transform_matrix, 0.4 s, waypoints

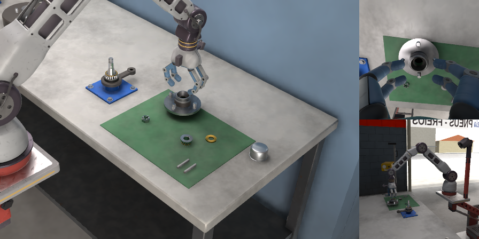R 862 -101 92, -1 0 -100, 15 -99 0, 53, tips 18 -34 133, 18 35 134, -18 35 134, -18 -35 134. Base. Camera -211 -1051 1049, 59 53 -61, 70 -72 5
matrix: 0.989 0.149 -0.007 0.862 0.149 -0.989 0.004 -0.101 -0.006 -0.005 -1.000 0.092; gripper: 0.053; thumb: 0.018 -0.034 0.133; index: 0.018 0.035 0.134; middle: -0.018 0.035 0.134; ring: -0.018 -0.035 0.134
base: 0.000 0.000 0.000

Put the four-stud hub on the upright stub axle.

matrix: 0.989 0.148 -0.005 0.861 0.148 -0.989 0.003 -0.100 -0.004 -0.003 -1.000 0.057; index: 0.018 0.034 0.134
